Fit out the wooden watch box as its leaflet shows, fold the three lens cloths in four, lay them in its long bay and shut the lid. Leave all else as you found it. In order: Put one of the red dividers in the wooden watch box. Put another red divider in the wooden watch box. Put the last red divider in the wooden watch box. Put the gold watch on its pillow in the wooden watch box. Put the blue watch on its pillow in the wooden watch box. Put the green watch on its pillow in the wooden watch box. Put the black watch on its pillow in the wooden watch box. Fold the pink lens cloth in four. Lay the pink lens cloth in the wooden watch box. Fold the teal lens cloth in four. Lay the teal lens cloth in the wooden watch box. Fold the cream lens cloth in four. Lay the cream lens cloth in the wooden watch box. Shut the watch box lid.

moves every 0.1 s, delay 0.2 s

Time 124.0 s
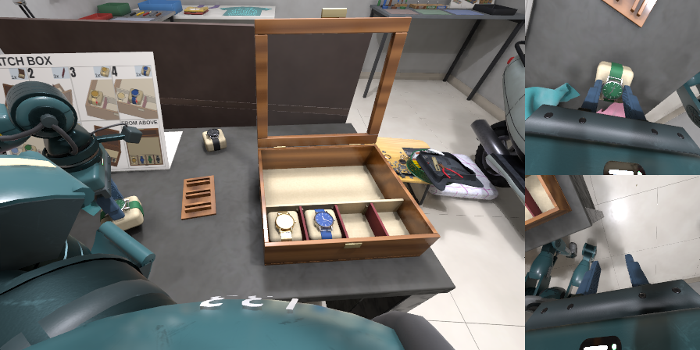C544 R605559274500600500600500496045e630524206 L428589317500600500544500410037e377540261 E532545

L538479504500516500500
L540479504500517500500
L540480503500517500500
L539482502500516500500
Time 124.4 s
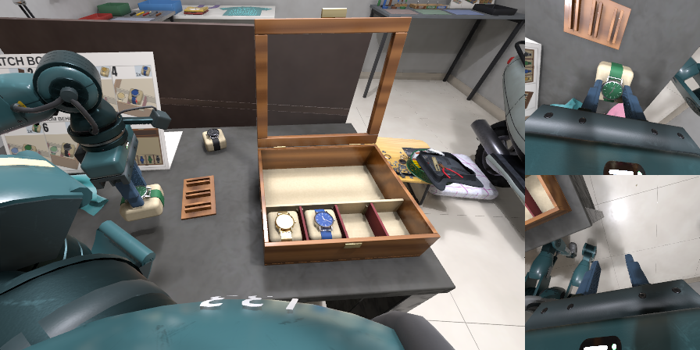C544 R605559274500600500600500496045e630524206 L442580319500600500524500403037e378538278 E532545

L537487501499516500500
L536492500499517499500
L535496499500517499500
L534498498500517500500
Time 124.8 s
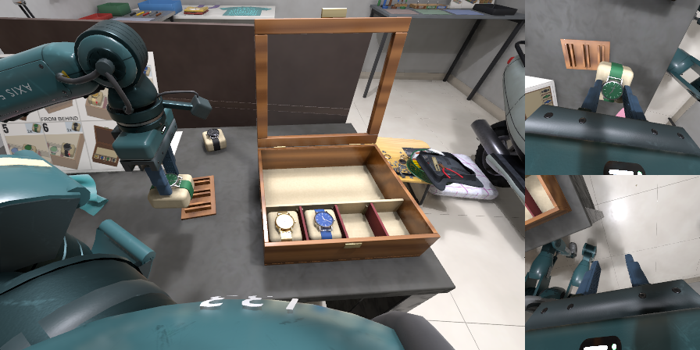C544 R605559274500600500600500496045e630524206 L459574320500600500500500400037e387536301 E532545

L534499497500517500500
L534499497500517500500e532492531
L534499497500517499500e533493528
L534498497500517499500e534495526
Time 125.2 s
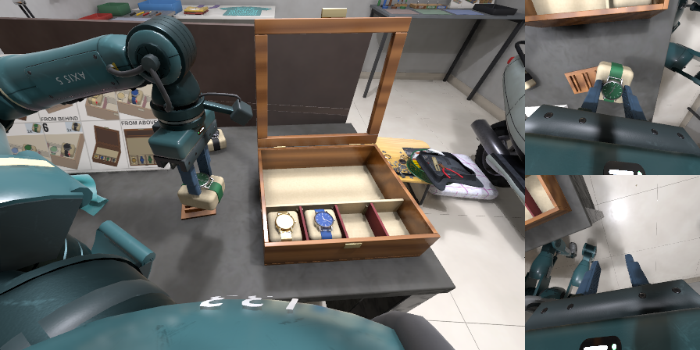C544 R605559274500600500600500496045e630524206 L473573319500600500475500403037e399534317 E532545

L533499497500516500500e535495524
L533499498500517500500
L534499498500517499500
L534499497500517499500
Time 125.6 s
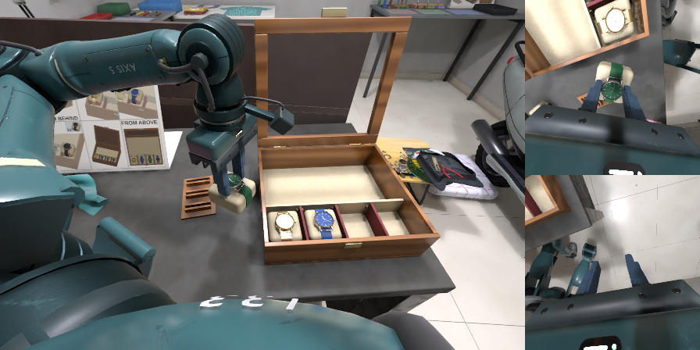C544 R605559274500600500600500496045e630524206 L488572318499600500452500413037e413531329 E532545

L534499497500517500500
L533499497500517500500
L533500497500516499500
L533499497500516499500
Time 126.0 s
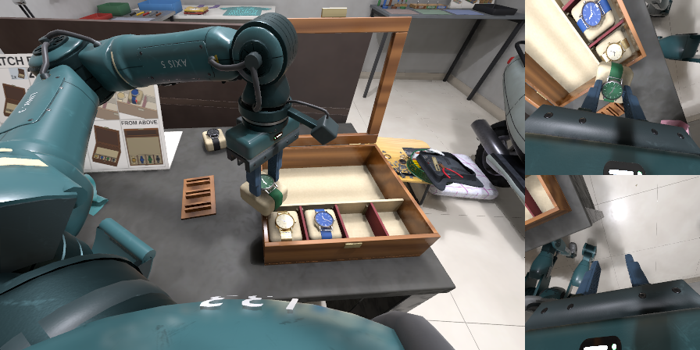C544 R605559274500600500600500496045e630524206 L502572318499600500431499428037e430530336 E532545

L534499497501517500500
L534499497501517500500
L534499497500517500500
L533499497500517499500e531496500
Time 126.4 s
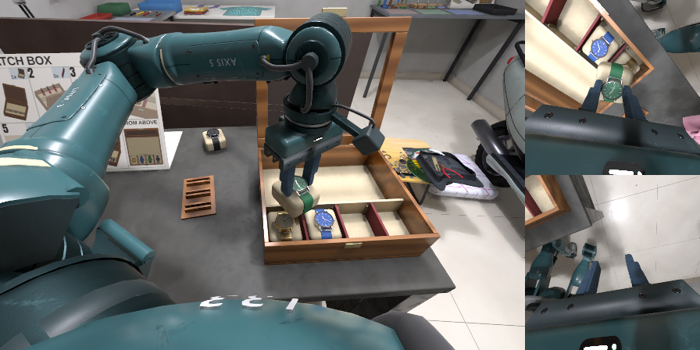C544 R605559274500600500600500496045e630524206 L517572317500600500415500447037e445530340 E532545

L533499497500516499500
L532499497500515499500
L530501497500514500500
L527501497500512500500
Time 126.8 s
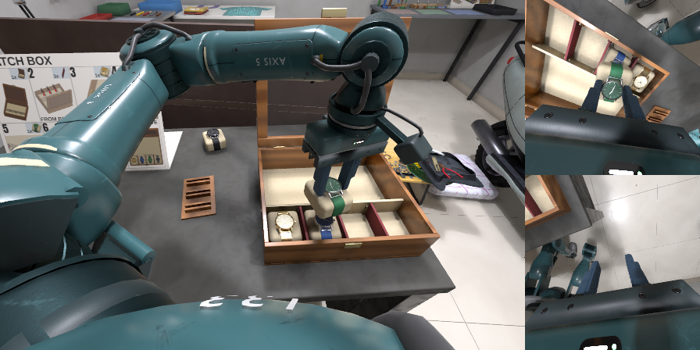C544 R605559274500600500600500496045e630524206 L531571316500600500405500469037e460529340 E532545

L524502497500509500500
L522502497500508499500
L519504497500506499500
L516505498500505500500
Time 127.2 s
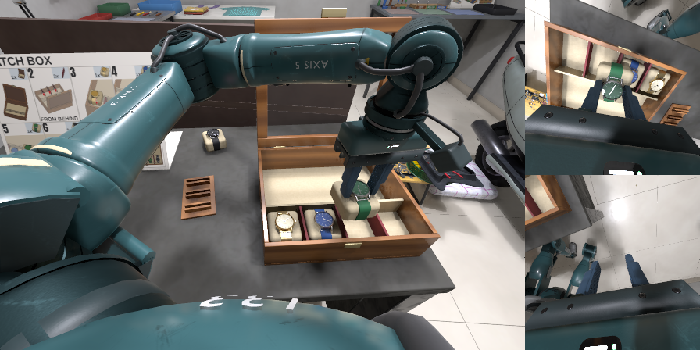C544 R605559274500600500600500496045e630524206 L543572315500600500401500486037e472529339 E532545

L511507499
L506508499501502500500
L502507500
L500505500
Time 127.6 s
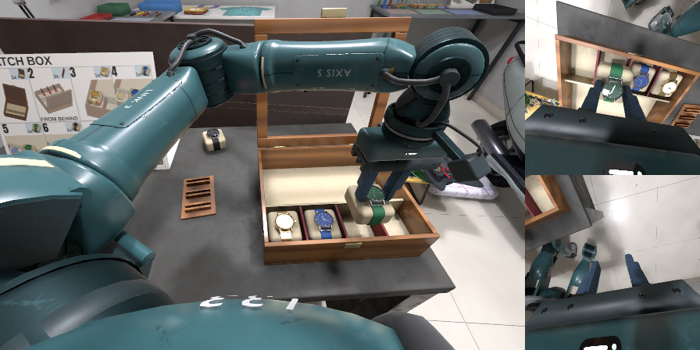C544 R605559274500600500600500496045e629524206 L548575314500600500400500492037e478530337 E532545

L500503500
hold
hold
hold
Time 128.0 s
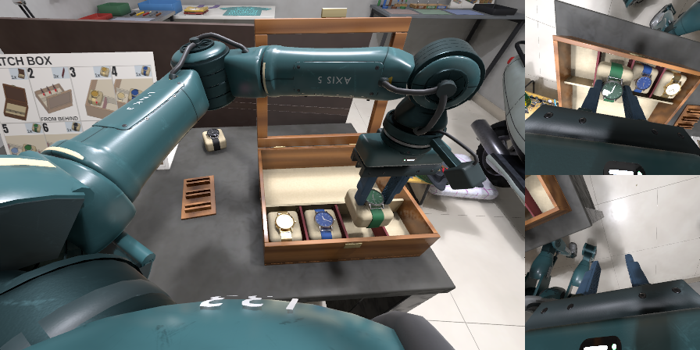C544 R605559274500600500600500496045e630524206 L549577314500600501400500493037e479531337 E532545

L499501500
L499502500
L499504500
L499505501
L500505501
L500505500
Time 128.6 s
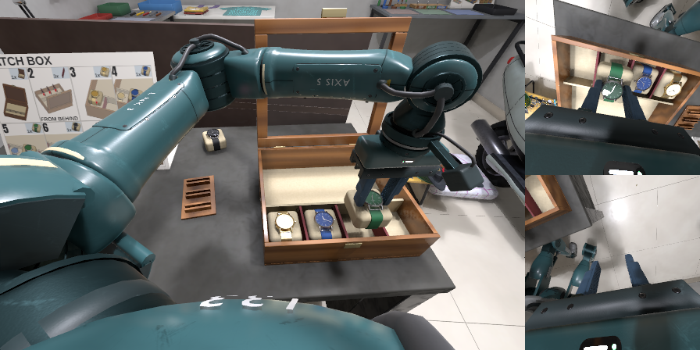C544 R605559274500600500600500496045e630524206 L549578314500600501400500493037e478532337 E532545

L500505500
L500506500
L500506500
L500506500
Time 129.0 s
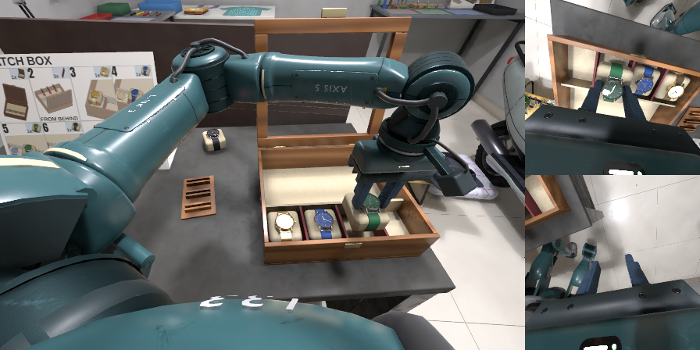C544 R605559274500600500600500496045e630524206 L548580314500600501400500493037e478533337 E532545

L500505500
L500505500
L500505500
L500506500
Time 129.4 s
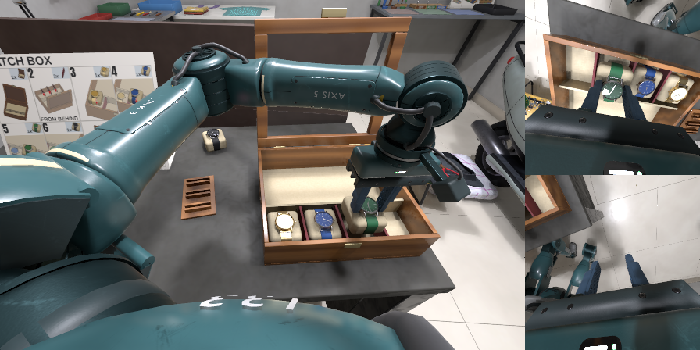C544 R605559274500600500600500496045e630524206 L548583314500600501400500493037e478534337 E532545

L500506500
L500505500
L500505500
L500506500
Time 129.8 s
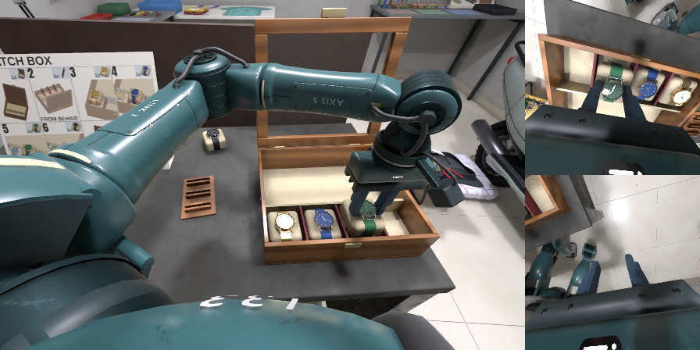C544 R605559274500600500600500496045e630524206 L548585314500600501400500493037e478536337 E532545

L500506500
L500498500
hold
hold
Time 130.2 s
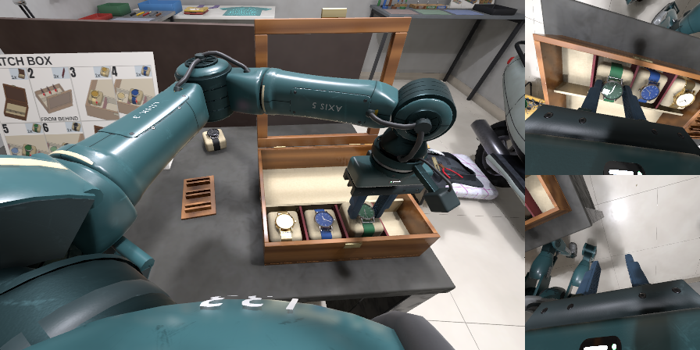C544 R605559274500600500600500496045e630524206 L549588314500600500400500493037e478537337 E532545

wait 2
L500500500
hold
L501501500
L501502499
L501503499
